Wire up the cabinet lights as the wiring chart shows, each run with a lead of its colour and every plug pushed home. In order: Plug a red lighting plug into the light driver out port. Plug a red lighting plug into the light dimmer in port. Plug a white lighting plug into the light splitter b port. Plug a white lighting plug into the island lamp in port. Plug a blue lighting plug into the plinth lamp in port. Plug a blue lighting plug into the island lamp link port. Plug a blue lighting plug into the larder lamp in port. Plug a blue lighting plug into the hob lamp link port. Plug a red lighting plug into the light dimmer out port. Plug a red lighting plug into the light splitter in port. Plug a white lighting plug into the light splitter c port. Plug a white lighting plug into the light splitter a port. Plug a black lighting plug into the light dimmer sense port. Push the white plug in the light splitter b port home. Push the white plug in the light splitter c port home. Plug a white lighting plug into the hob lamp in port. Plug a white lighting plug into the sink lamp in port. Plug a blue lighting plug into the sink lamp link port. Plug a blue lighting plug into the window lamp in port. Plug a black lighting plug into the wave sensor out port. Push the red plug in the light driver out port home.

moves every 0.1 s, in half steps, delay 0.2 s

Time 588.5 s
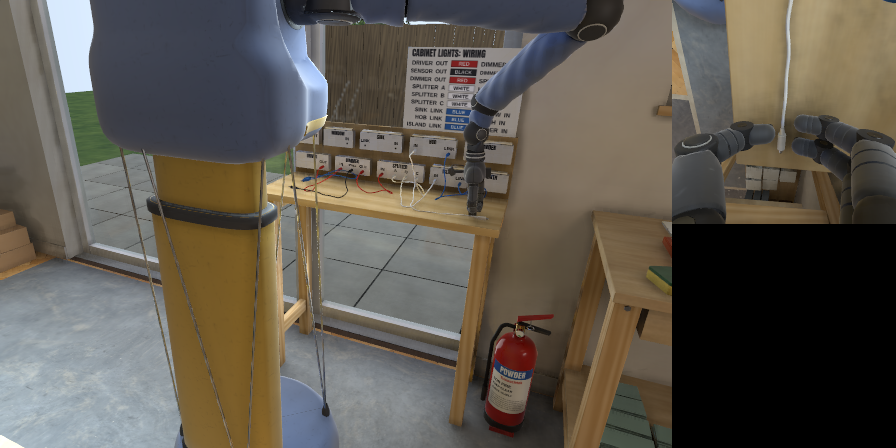C522 R619630598510599496537500593020t500478659i515521660m485521659e639483517

R498500499
hold
R500502496500502500500
R504504493
R504506493
R505508496
R504510498
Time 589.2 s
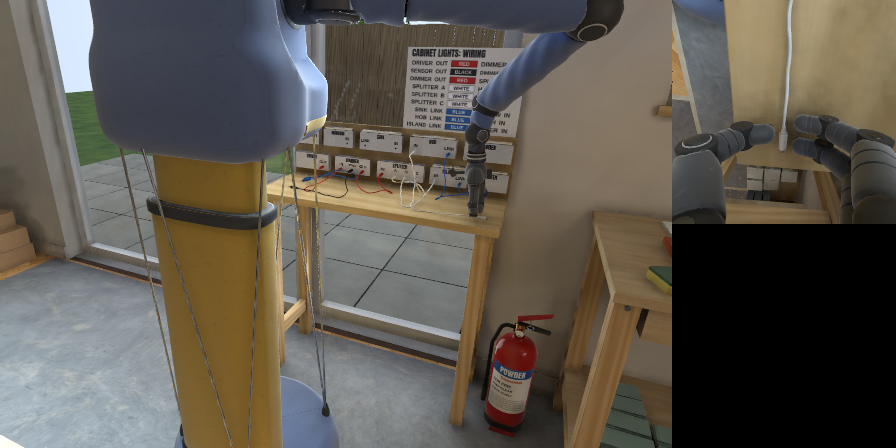C522 R621631597509599496538500593020t500478659i515521660m485521659e639483517

R504508498
R504506498
R502506497
R502506497
R502506497
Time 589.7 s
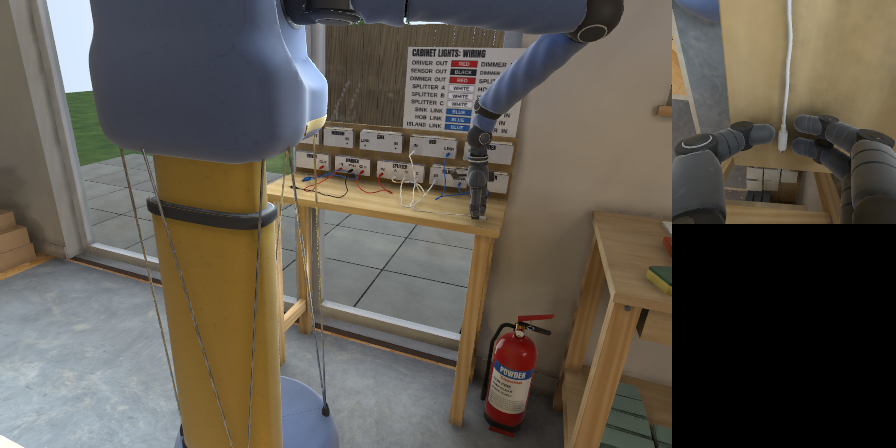C522 R622633597509599496538500593020t500478659i515521660m485521659e639484517

R502506497
R502506497
R501504498
R501504498i500500501
R504506498
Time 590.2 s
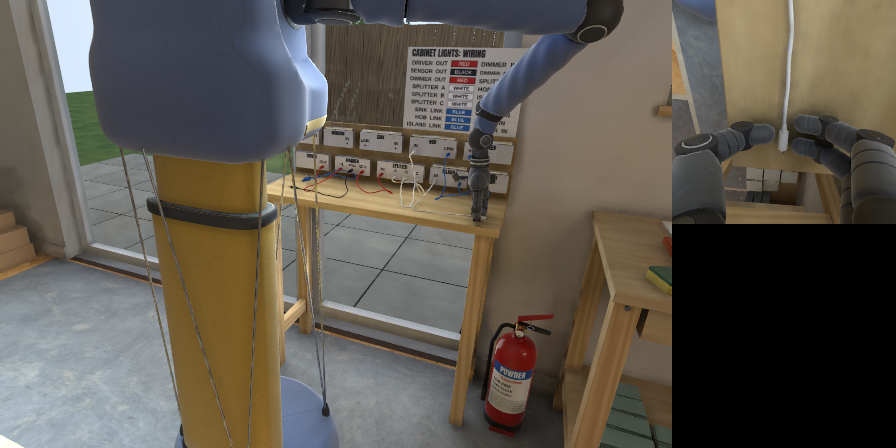C522 R623634597509599496538500593020t500478659i515520659m485521659e639484516

R498500499
Ri500501502
Ri500502502
R496500500i500502502
hold
Ri500502502
Rt500505500i500496501m500496500
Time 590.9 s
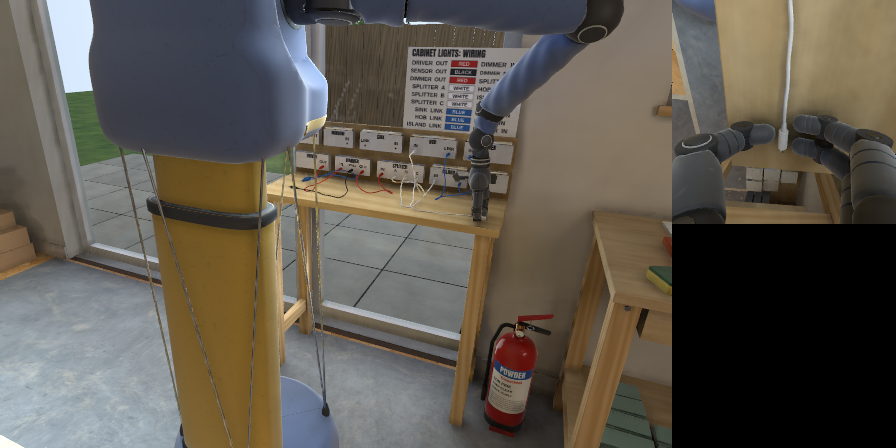C522 R623634597509599496538500593020t500478658i515520660m485521659e639484516

Rm500496501
Ri500495500m500496500
Rt500503500i500495500m500495500
Rt500503500i500495500m500495500
Rt500503500m500495500
Rt500504500i500496501m500495500
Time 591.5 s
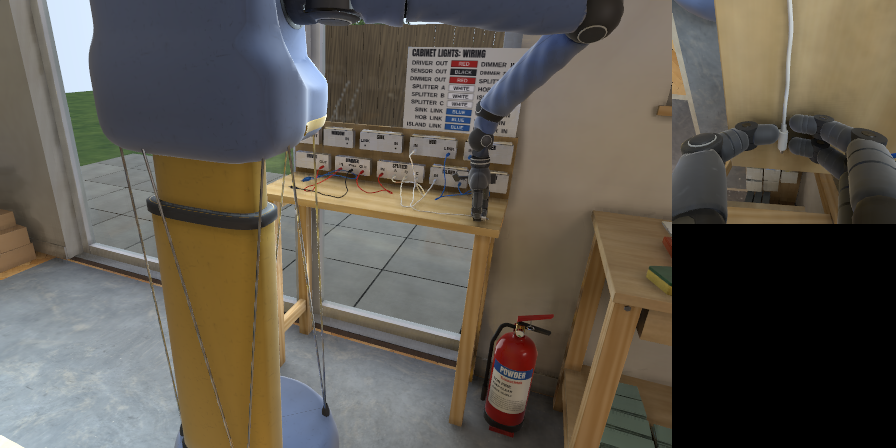C522 R623634597509599496538500593009t500483659i515514659m485515660e639484516

Rt500499500i500496501m500501500
R498502499i500495501m500501500
Ri500495500
Ri500498500
Rt500504498i500499499m500497499
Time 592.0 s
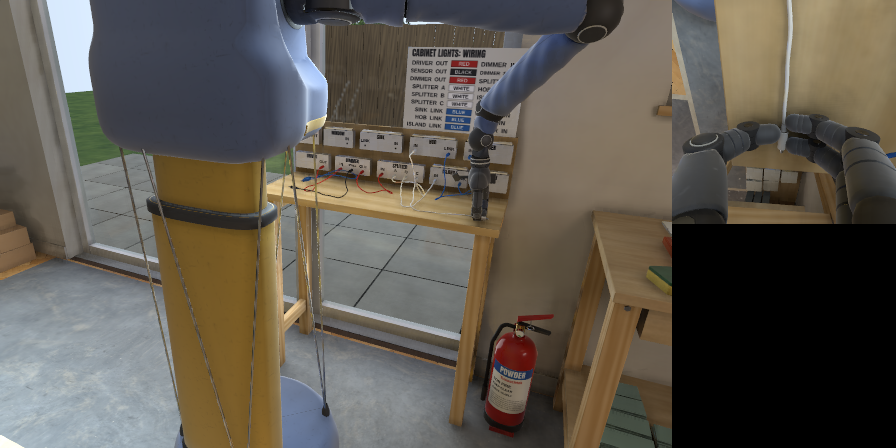C522 R623634597509599496538500593005t500483659i515508660m485514660e639484516

Rt500505498i500499499
hold
hold
R494494499
R490486497
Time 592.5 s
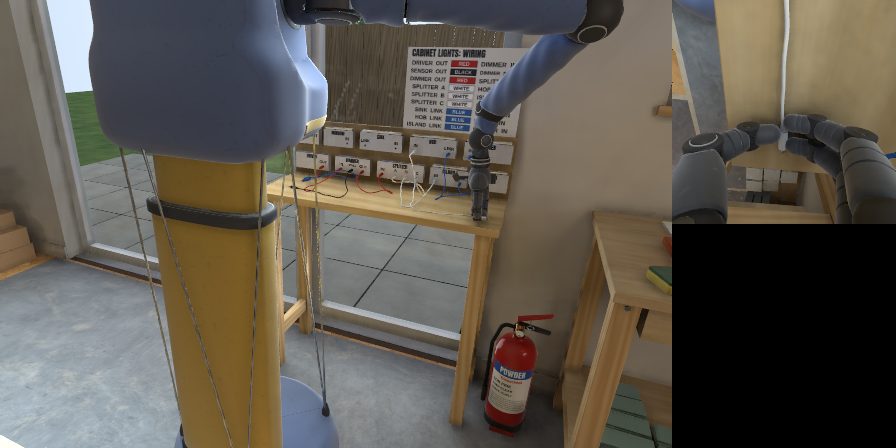C522 R623634597509599496538500593004t500485659i515509660m485513660e639484516

R486476496
R481468496i500497499m500497499
R480466498
R483472497
R489484498t500504498m500497498
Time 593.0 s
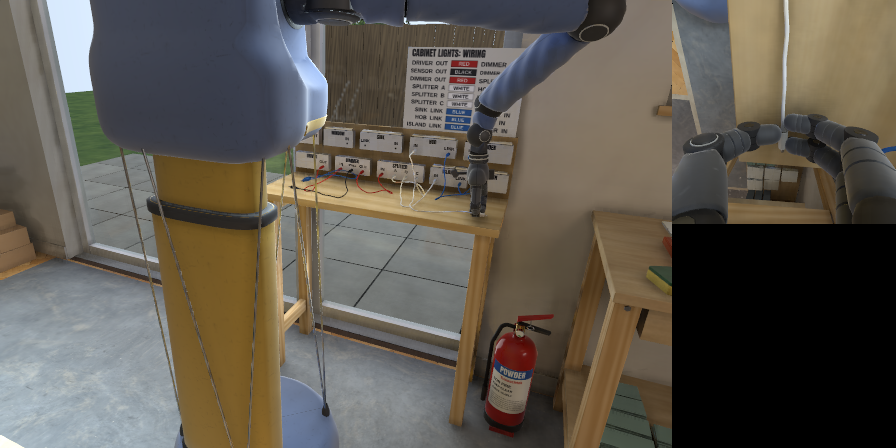C522 R620628596510599496538500593003t500485658i515509661m485512660e639483513

Ri500496498m500496498
Rt500505498
Rt500505497i500495497
R497498498t500506497m500495498
R497490498i500494497
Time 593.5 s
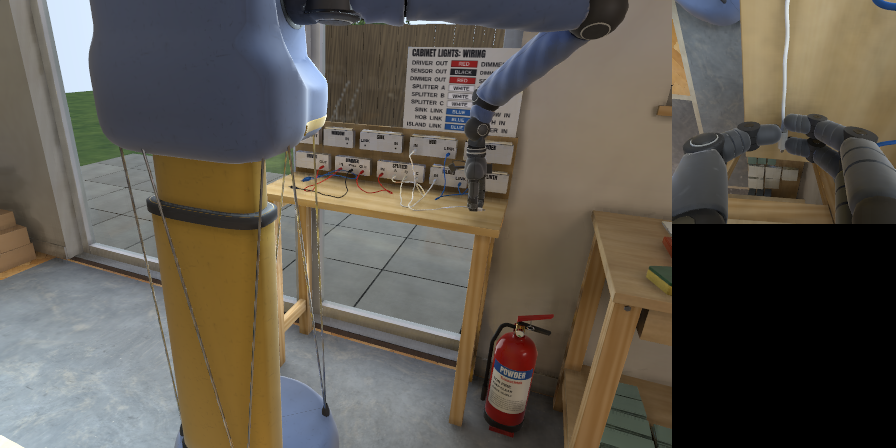C522 R619626596509599496538500593003t500485659i515509661m485512660e639482513

R496482500t500507496m500494497
R493474500
R485466503500498500500
R467468504500490500500t500508495i500493496m500493496
R448474509498480499500
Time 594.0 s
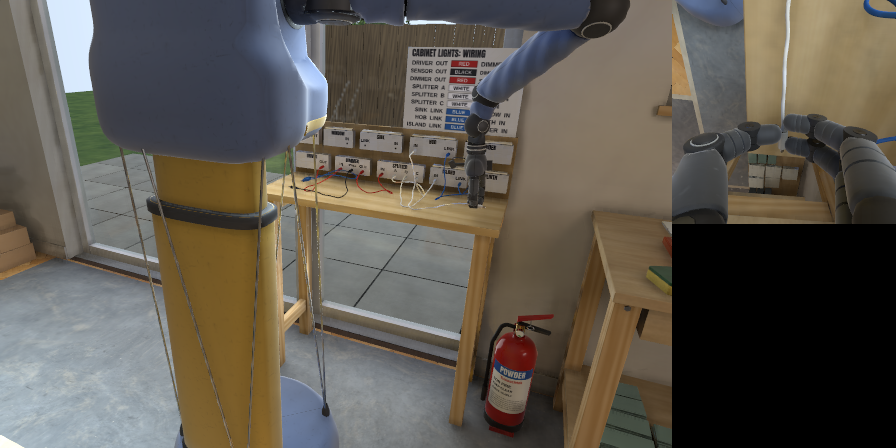C522 R618621596509599496537500593002t500486659i515508660m485512660e638481510

R425478514499472497500t500509495i500492496m500492496e504494537
R405478519501468498500
R395478524498464499500t500510494i500492495
R393478528498462499500t500511494i500491495m500491495
R397478537500462500500e500498591
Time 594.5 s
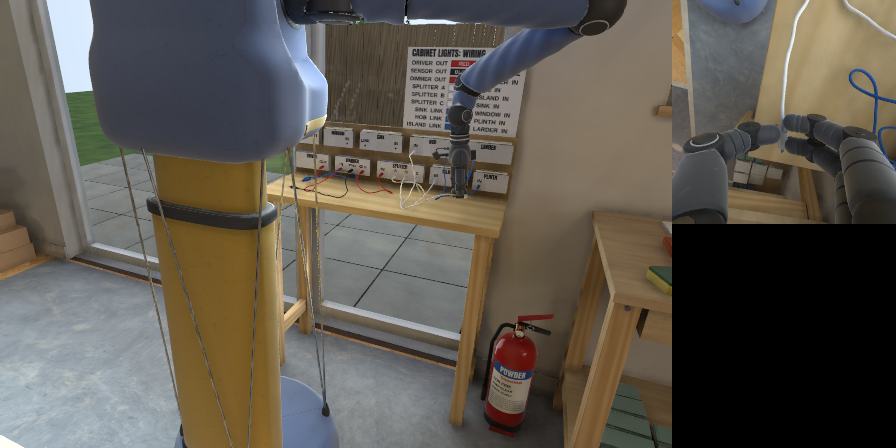C522 R597614601512599499512500599002t500486659i515508660m485512660e639480521

R399476541500462500500t500512493m500490495e497496600
R402472549498462499500e494496613
R404472553498462499500e487496620
R410472558500462500500t500511494e483490615
R419472563500462500500t500512493e480490609
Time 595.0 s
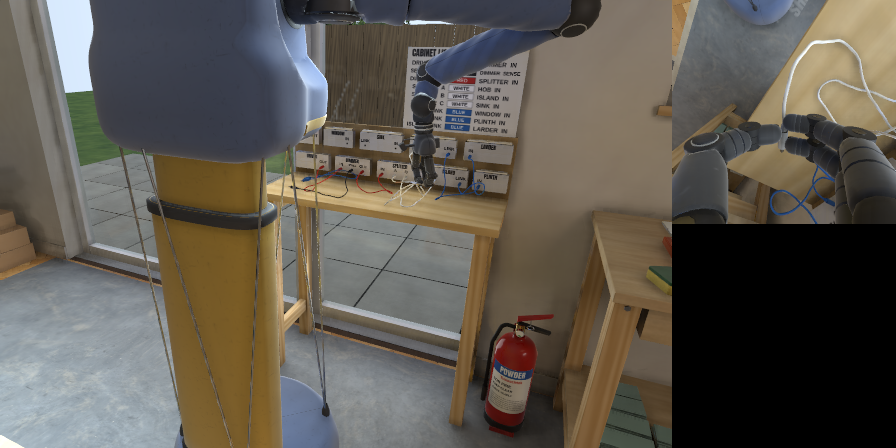C522 R573607611512599502480500598002t500486659i515508660m485512661e638480550

R425468572500462500500t500511494e473482609
R434472577500462500500e468456613
R448472585500462500500t500512493e466450601
R460472595500460500500e468462581
R473476600500462500500e473480561
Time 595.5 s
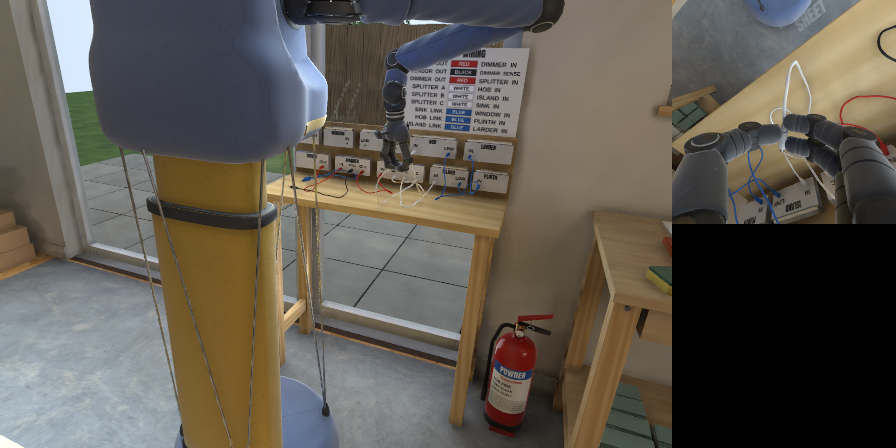C522 R554600631512599507447500585002t500486659i515508660m485512661e630472581

R486482603502462501500t500513492i500489494m500488494e479484543
R500492602503462499500t500514491i500488493m500487493e483492532
R512498602503462499500t500515491e489496523
R522506592503466499500t500515490e493500512
R528510582503468499500
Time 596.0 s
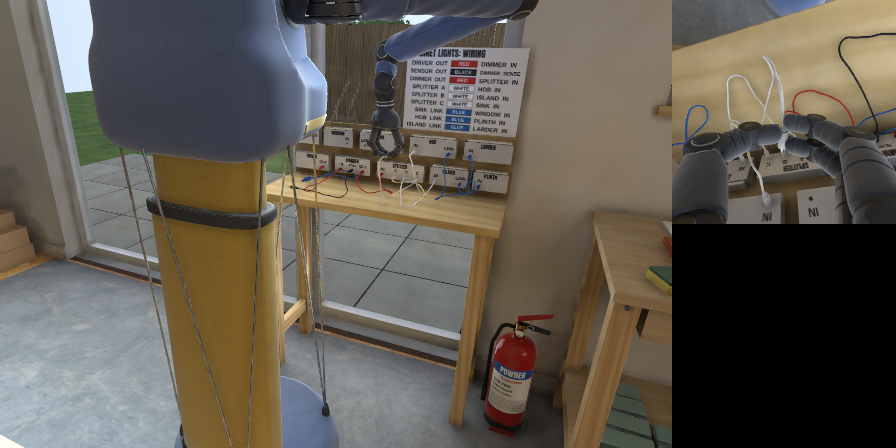C522 R551595661509599511419501558001t500486659i515508660m485512661e623468594

R526510562503472499500e502518497
R521496547504478500500e505510491
R513500529502486501500e503508495
R507498520502490501500t500514491
R501500510503494499500t500511493i500491495m500490495
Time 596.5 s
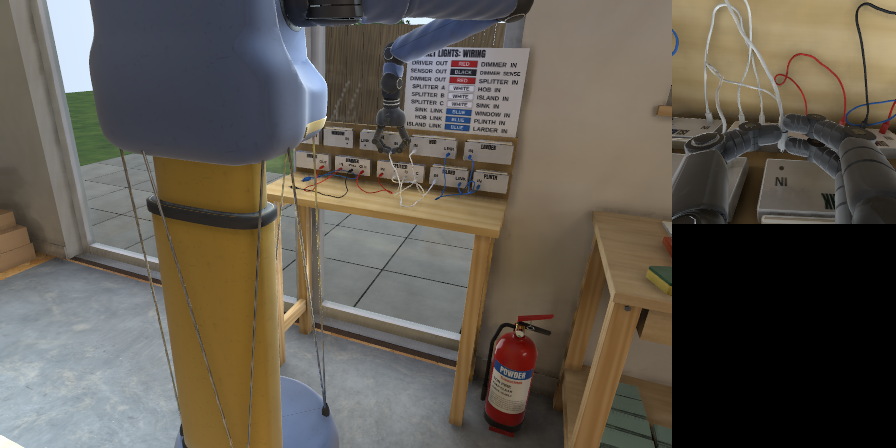C522 R557596676506599513408501539001t500486659i515508660m485512661e623470596

R501500505
R499500502501498498500
R497500501
R497500501
hold
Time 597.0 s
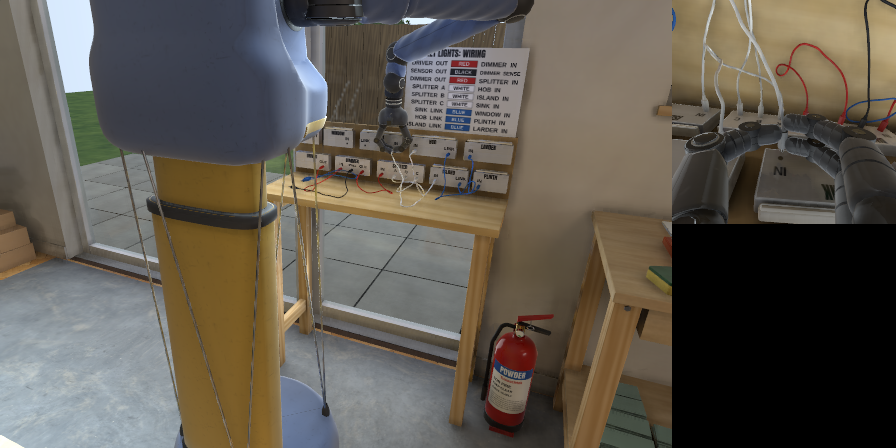C522 R558596679506599514406501535001t500486659i515508661m485512661e623470596

hold
Rt500512492i500490494m500489494
R497498501497504501500t500513492
R498496503496508502500
R498494503495508504500
R498496503494508503500
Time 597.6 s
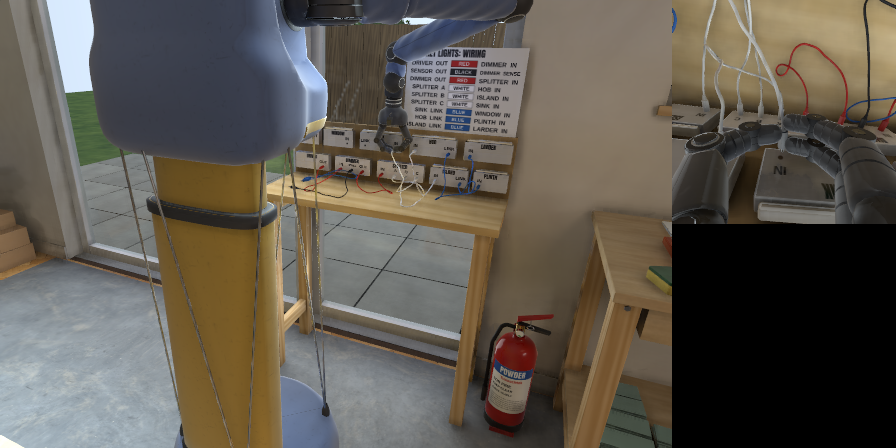C522 R558595679505599512408500538001t500486659i515508661m485512661e622470597

R499496506
R502498508
R504500509
R502500508
R500500507
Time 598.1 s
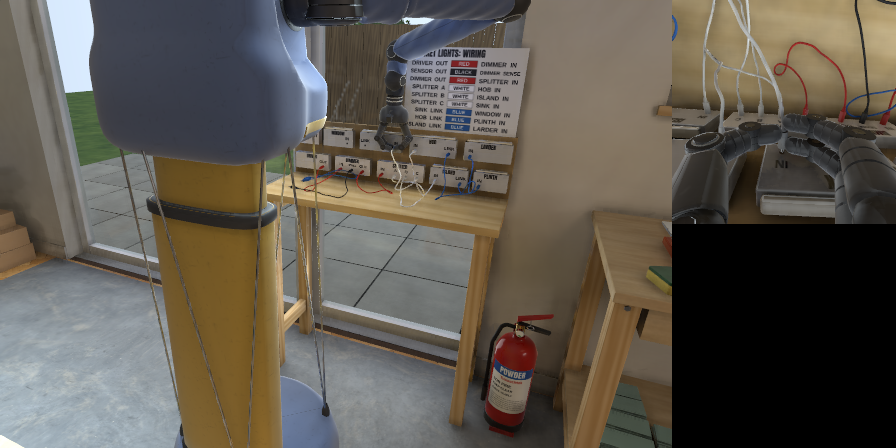C522 R559595681504599510409500541001t500486659i515508660m485512661e621470598

R502500508
R501500510t500514491i500489494m500488493
R502500513t500515490i500488493m500486492
R504500514t500517489i500486492m500485492
R505500515t500518488i500486491m500484491
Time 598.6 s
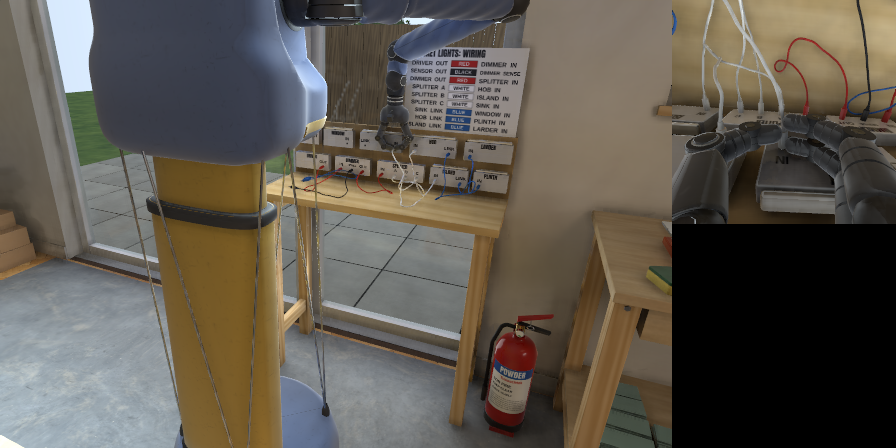C522 R560595683504599509409500541001t500486659i515508660m485512661e621470599

R502500513
R504498514
R498500499
hold
hold
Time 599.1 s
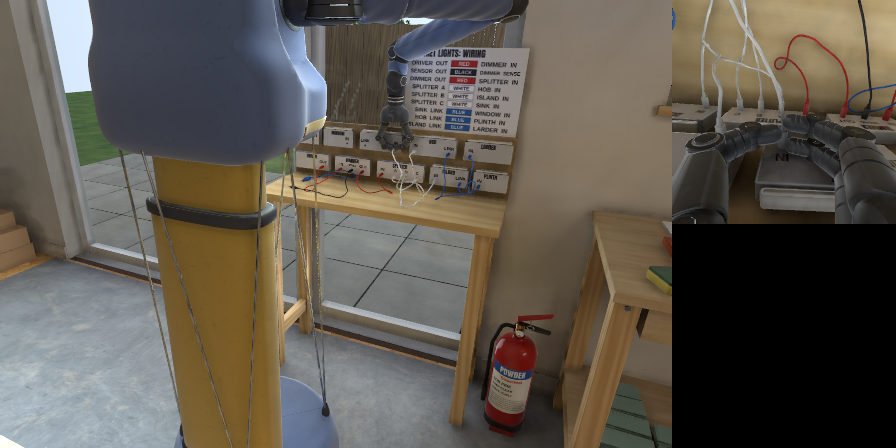C522 R560595683504599510409500541001t500486660i515507661m485512661e621470599

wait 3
R497500501t500516489i500487492m500486492
Rt500508494i500496496m500494495
Rt500496499i500508499m500504498
R497498498t500491501i500512499m500508499
Rt500490501i500513500m500509500
R497500498t500493500m500508501
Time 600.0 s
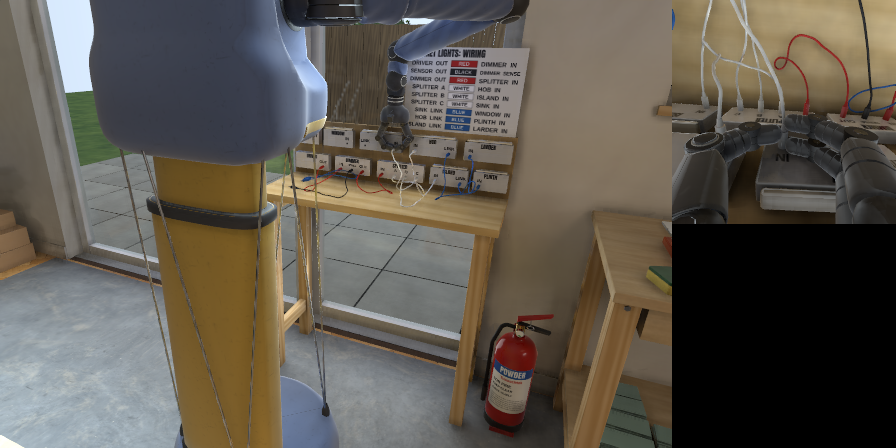C522 R560595683504599510409500541008t500483659i515513659m485515659e621470599

Rt500498499i500504501m500503501
Rt500501499
Ri500499500m500499500
R497500498
R496494495
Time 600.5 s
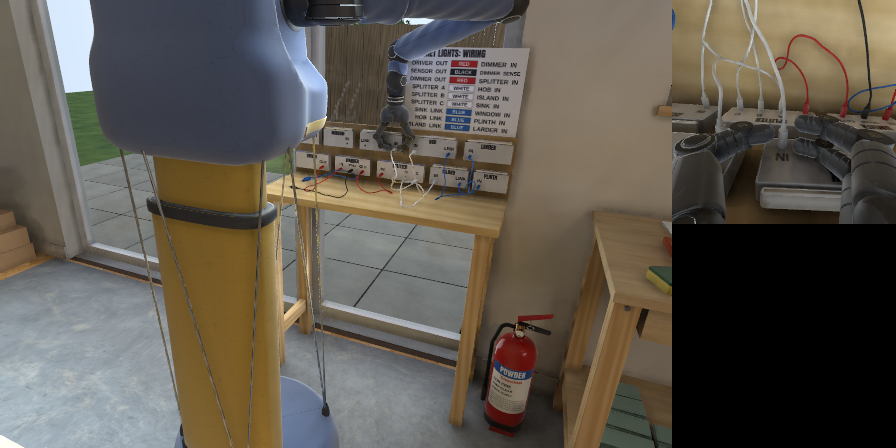C522 R560595683504599510409500541021t500478659i515521660m485521661e621470599

R493480491
R484472491500498500500
R474476494500490500500
R458486496500480500500
R440498504500468500500e483492529
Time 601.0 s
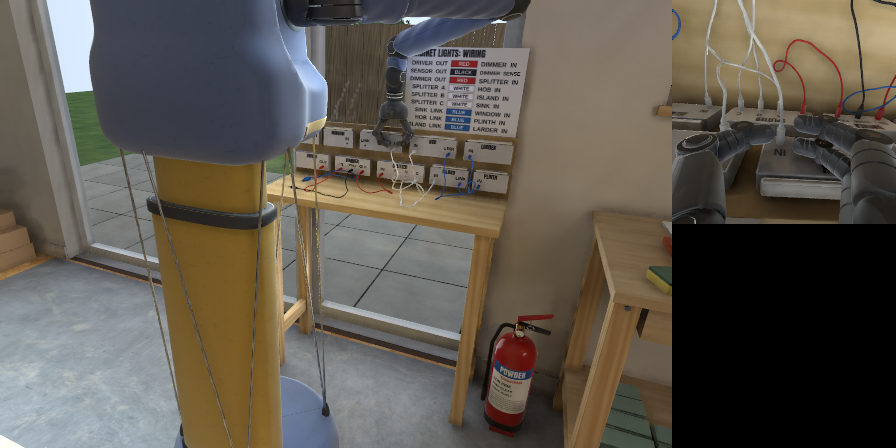C522 R557590682504599510407500538020t500478659i515520660m485521660e621468599

R421506512500456500500
R409512516500448500500
R400516516500444500500
R398514516500442500500e453502565
R397514518500442500500e446498568
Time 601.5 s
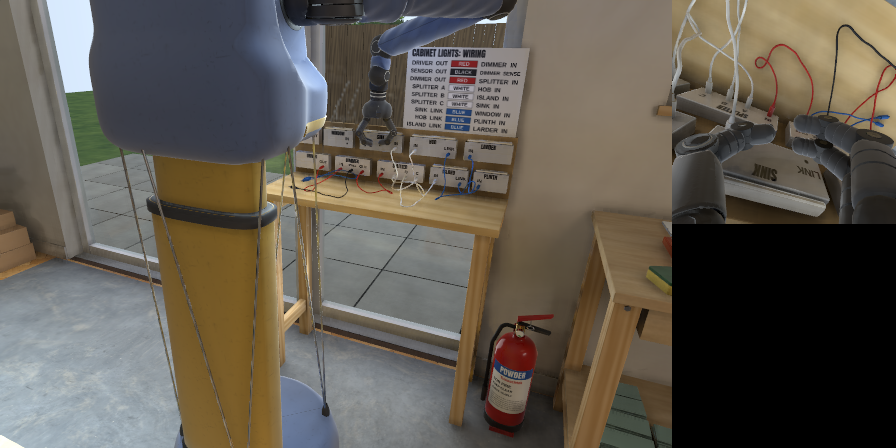C522 R537592685500599511400500498020t500478659i515520660m485521660e613468611

R397514521499442502500e445504565
R398516519501442503500e442508563
R398514519502444501500e441508561
R396516520502442501500e436508562
R397516518499442502500e431504562
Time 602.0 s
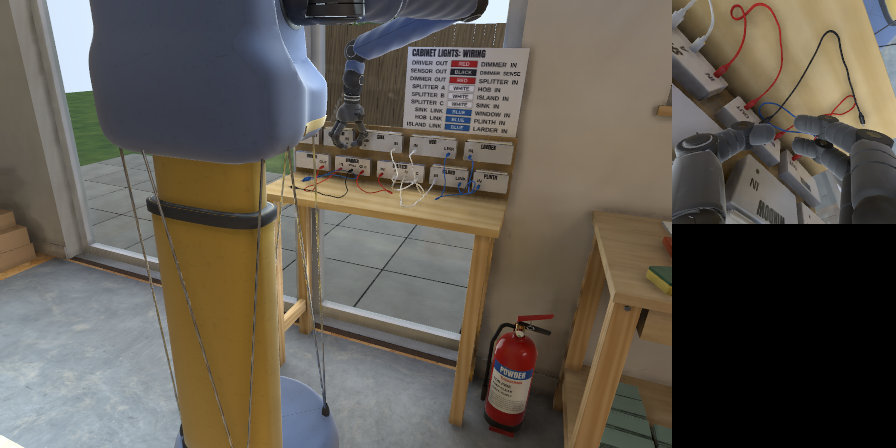C522 R507596691494599508418500442020t500478659i515520660m485521660e597469630

R397512521501442503500e428500560
R397516518502442501500e421504560
R399518517502444501500e421508556
R404520518502446501500e421508551
R418526517500452500500e427506545
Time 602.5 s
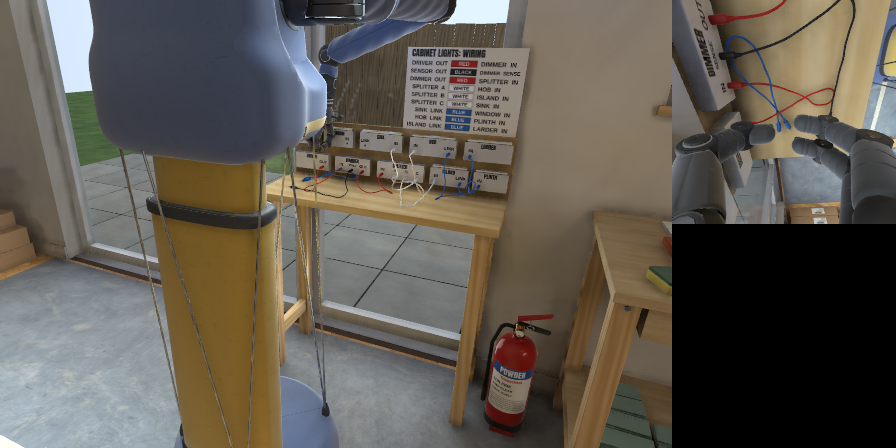C522 R480601697491599504460500408020t500478659i515520660m485521660e576470646

R437528516500462500500
R455528513502472501500
R471524511502480501500
R483516506502488501500
R492508502
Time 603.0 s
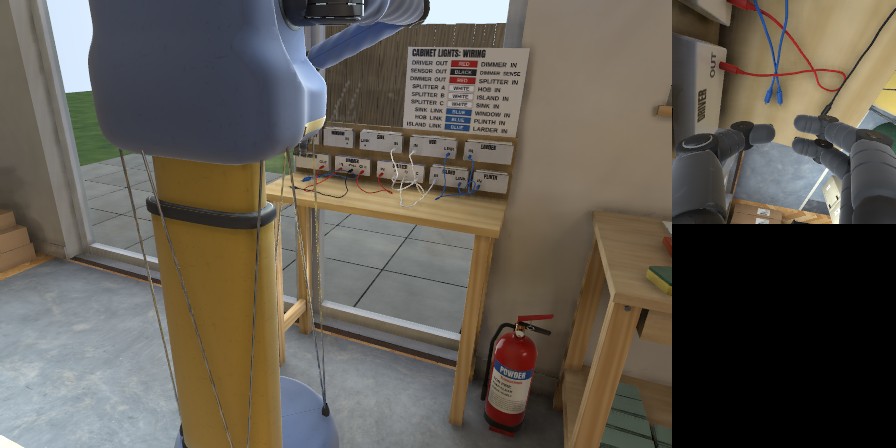C522 R467607700490599501487500401020t500478659i515520660m485521660e561472655

hold
hold
hold
R504512498503498499500
R511524497507496500500
R521536496512496500500
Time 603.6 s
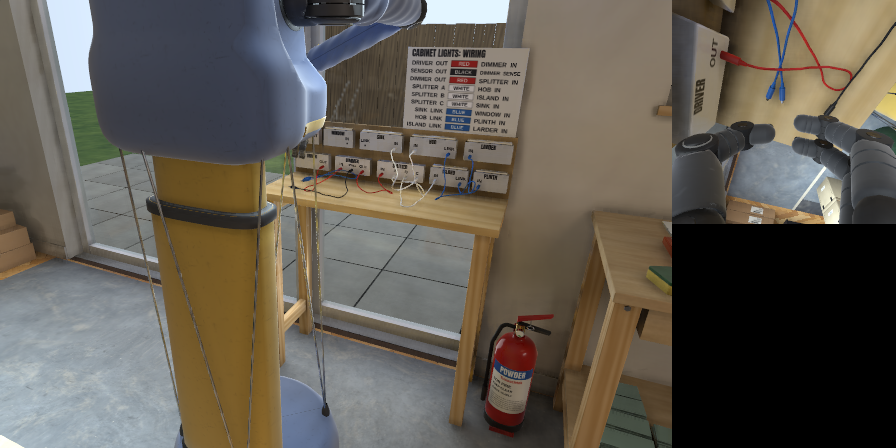C522 R467609701490599502490501401020t500478659i515520660m485521660e561473655

R527542497514494499500
R530550497515494497500
R527552497514496499500
R524548498509498501500e522526487
R522544499e511518493
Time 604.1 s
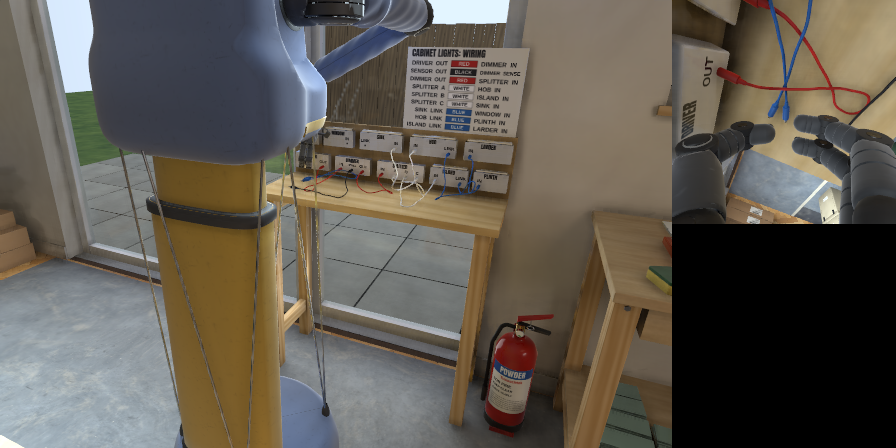C522 R475621701490599513494513401020t500478659i515520660m485521660e567480652

R513534501e505518496
R508524498
R504514498
R501510498
hold
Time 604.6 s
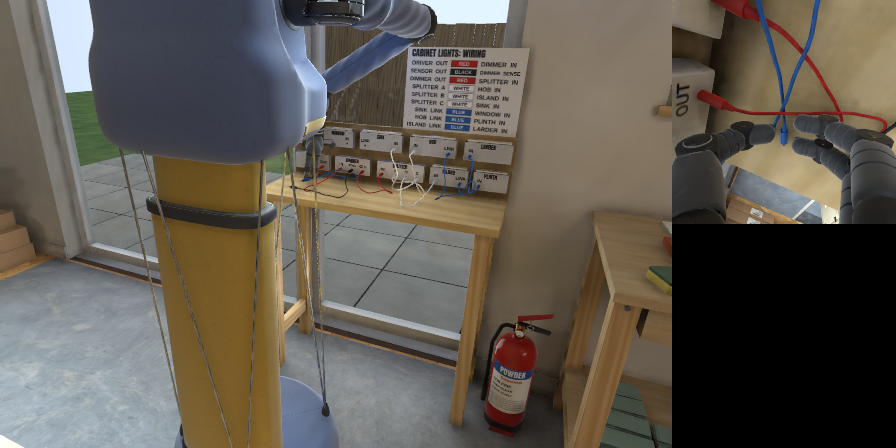C522 R478628701490598514494514401020t500478659i515520660m485521660e569484651

hold
hold
R496500500501500498500t500505500i500495500m500495500
R491502499
R487502499500500496500i500495500m500495500
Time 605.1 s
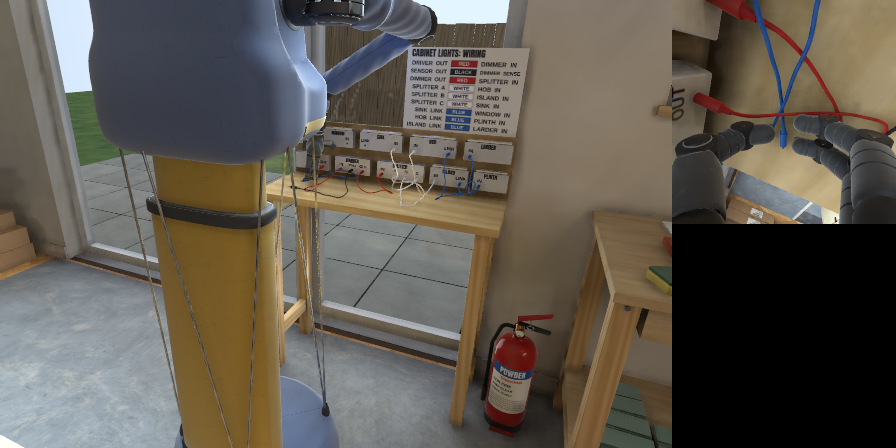C522 R478628701491598515494514401016t500480659i515518660m485519660e569485651

R486502501t500503500i500495500m500495500
R486502501500500496500t500503500
R487504499500500496500t500499500i500499500m500499500
R486504501500500496500t500503497i500497498m500496498
R486504501500500496500t500502500i500499500m500499500
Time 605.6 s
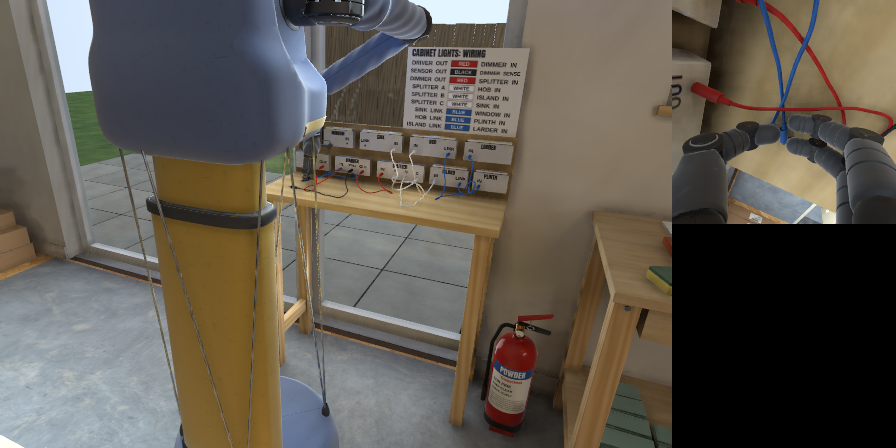C522 R475629701494599515495514401007t500484659i515513660m485513660e564485653

R486502501500500496500t500504498i500497498m500497498
R487502499500500496500t500506497i500495498m500495498
R488504500t500500501i500501501m500500501
R492508498499502497500
R497510498i500503502
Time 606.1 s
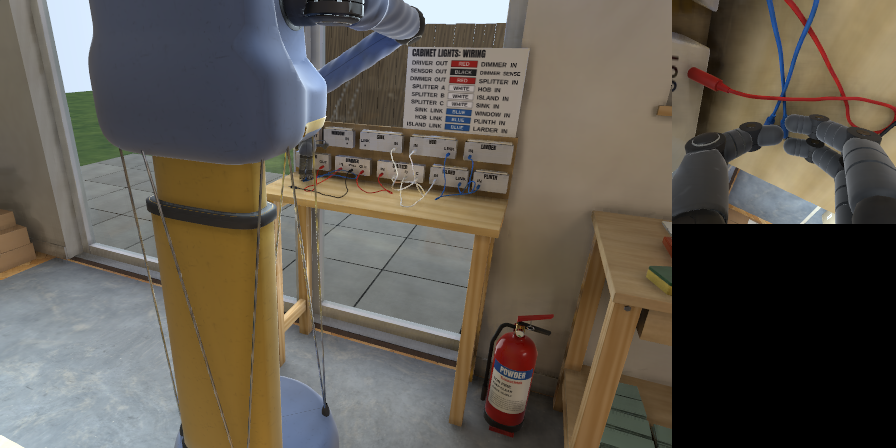C522 R472630701497599515495514401000t500489657i515510659m485510659e559485656

R498510499
R498508499m500501500
R498508499
R498508499
R498508499
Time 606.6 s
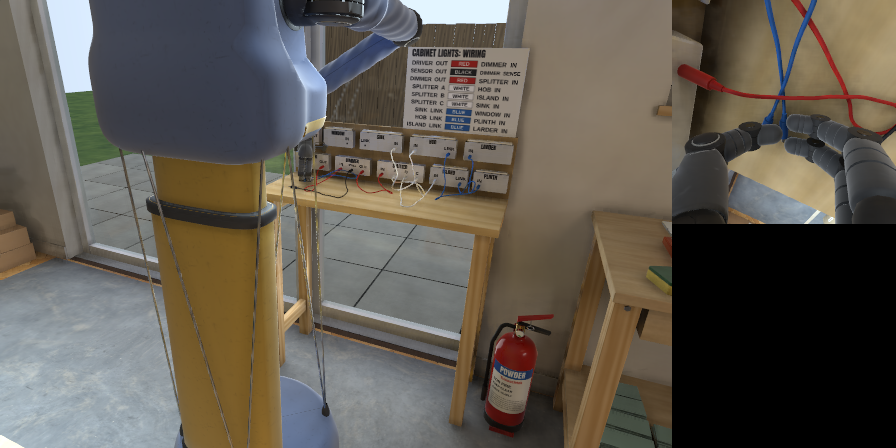C522 R472632701497599514495514401003t500486659i515512660m485512660e558487656

R497508498
R498500499
hold
R498500499
Rt500500499
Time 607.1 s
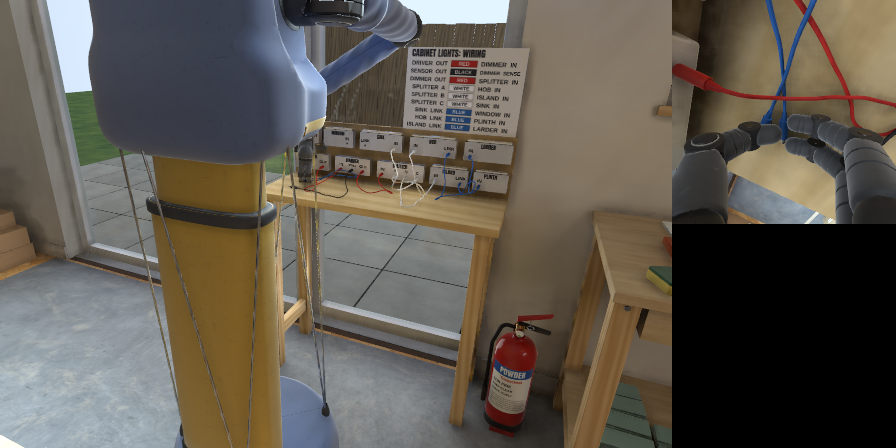C522 R472632701497599514495514401004t500486659i515513660m485512660e558487656

hold
Rt500501499
hold
hold
R496502500
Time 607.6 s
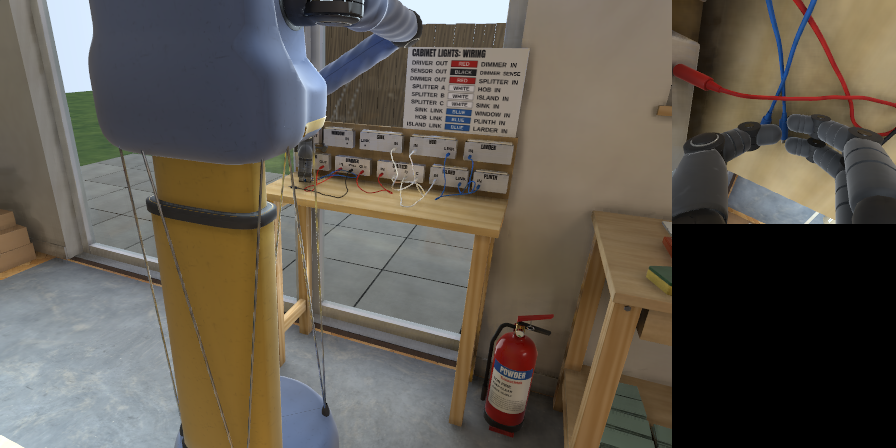C522 R472632701497599514495514401004t500486658i515513660m485512660e558487656

R491502499
R487502499500498500500
R480504498i500499499
R474504496500498500500
R465502496500498500500
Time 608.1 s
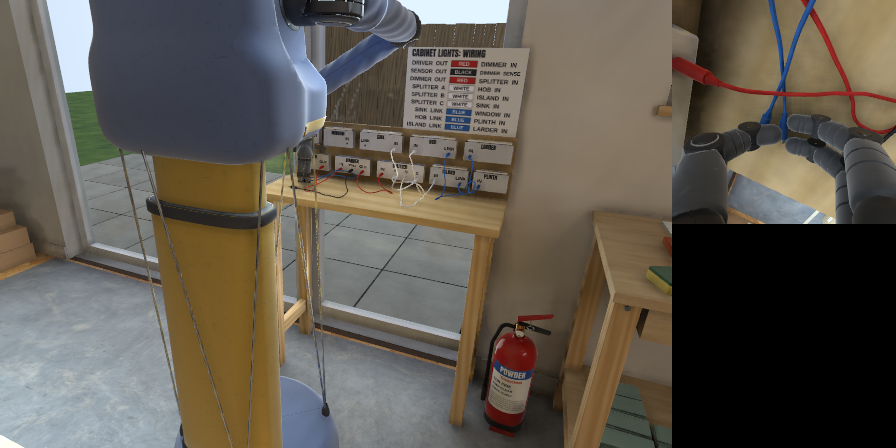C522 R469632701497599514496514401004t500486658i515513660m485513660e556488657

R460502497500498500500
R462502498501496498500
R466502499t500502500m500499499
R474504496500498500500i500498499
R485504498
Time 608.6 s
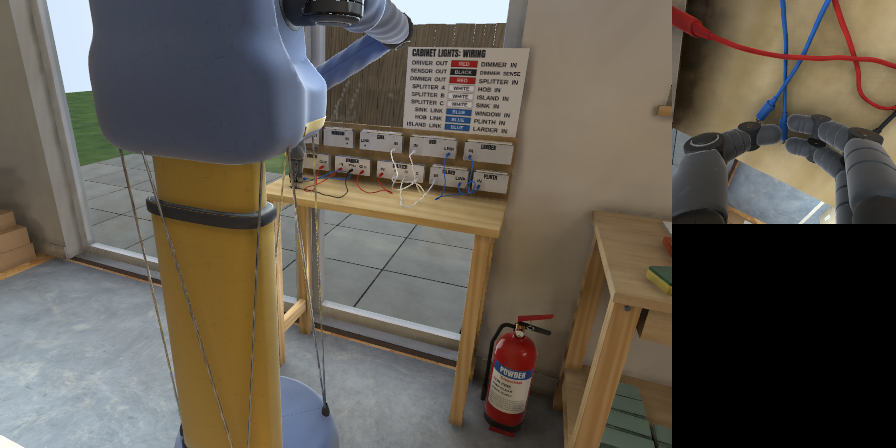C522 R461632701497599514498514401005t500486659i515513660m485513660e549489659

R492502498
hold
hold
hold
R498498499t500500499i500501500m500502500
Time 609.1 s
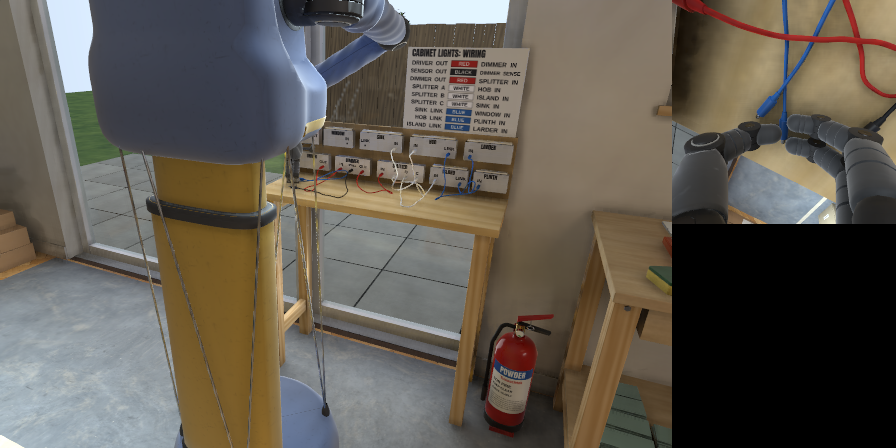C522 R459633701497599514498514401005t500486659i515513660m485513660e548490660

R498494499497500501500t500493499i500508500m500508500
R503492499494500503500t500491499i500509500m500509500
R509490501491498504500t500493500i500507500m500506500
R520492502489498507500
R527494502486500508500
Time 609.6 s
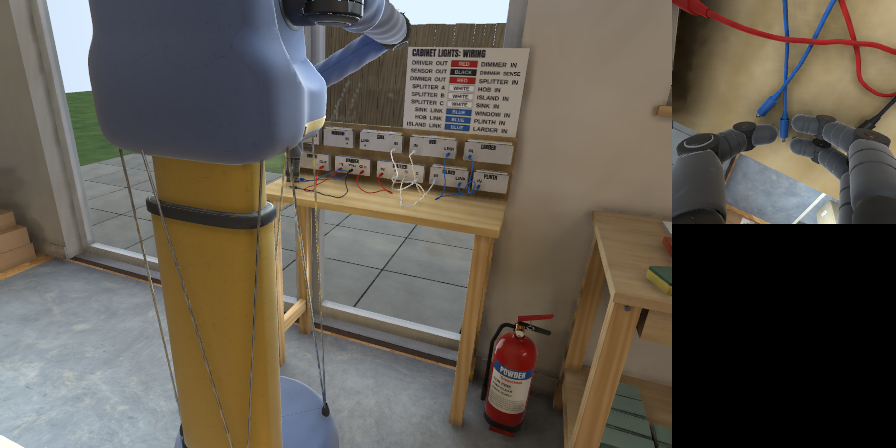C522 R460631701494599509499509400020t500478658i515521660m485521660e550489659

R527496502487500506500
R518496501491500504500
R510498499
R505500499496500502500
hold
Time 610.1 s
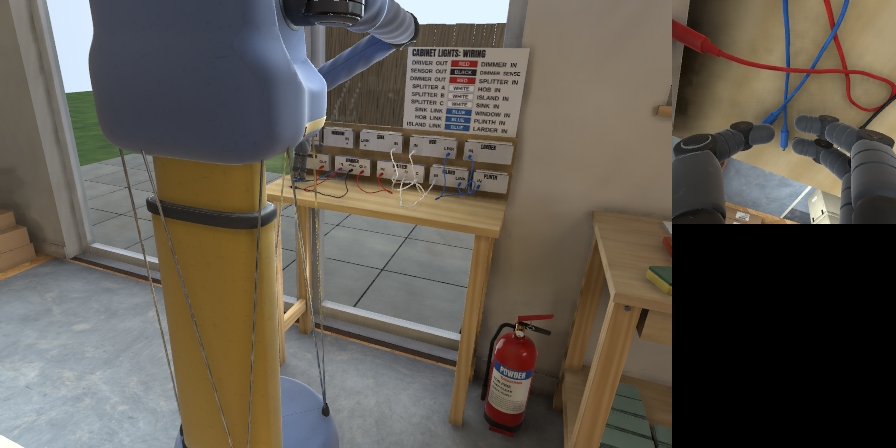C522 R466630701490600501498501400021t500478659i515521660m485521660e556489657

hold
hold
R498500499503496499500t500499500i500501500m500501500
R498500499505492499500
R498500499507486500500
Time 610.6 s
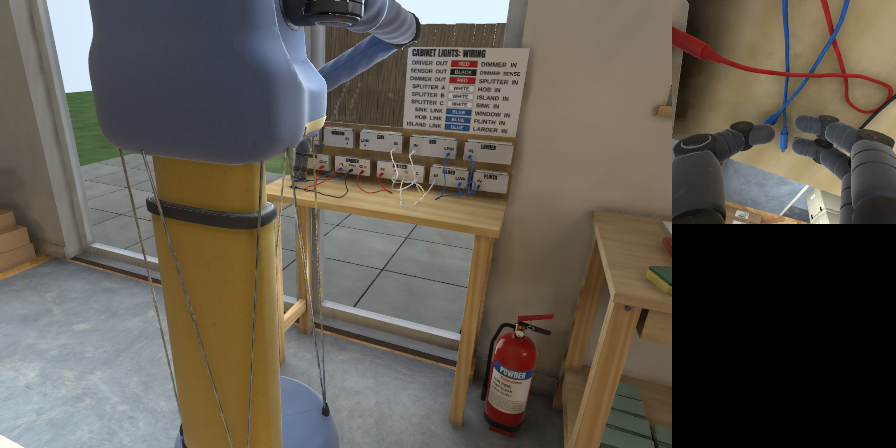C522 R466629701489599501501501400021t500477659i515521660m485521660e557489656

R499500497509482501500m500501500
R499500497509482501500
R499500497509482501500
R498500499506486501500e505488499
R498500499504490500500
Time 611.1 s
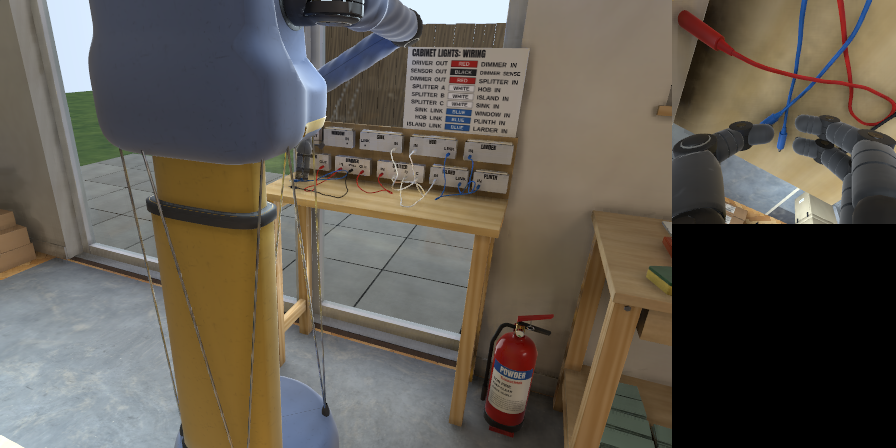C522 R467629701489599506515508401023t500477659i515522660m485522660e558486656

R498500499503494499500
R498500499502496501500
hold
hold
hold
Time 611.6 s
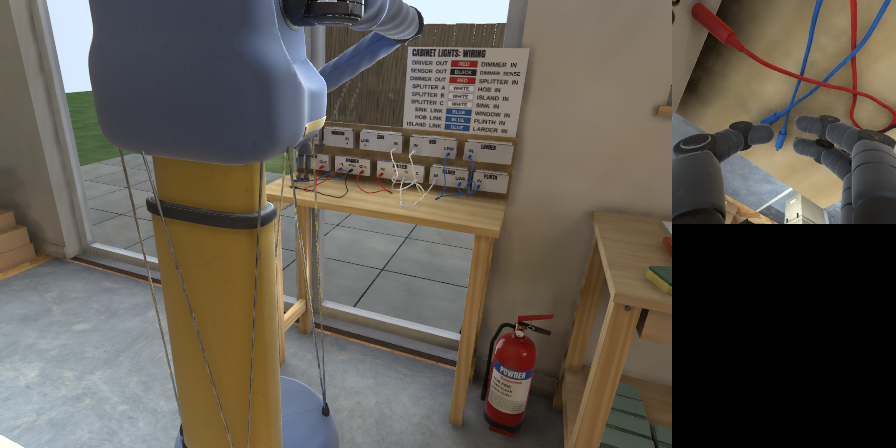C522 R467629701488599508520510403023t500477659i515522660m485522660e559485656

R496504500
R492506498
R489508496
R488508497
R489508498
R491508499
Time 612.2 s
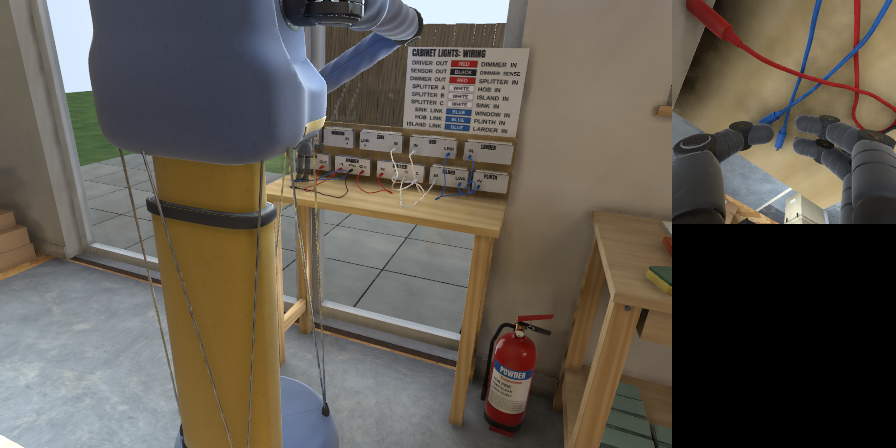C522 R465630700488599508520510403023t500477659i515522660m485522660e558486656

R489510498
R490510497
R492508498
R492506498
R492506498
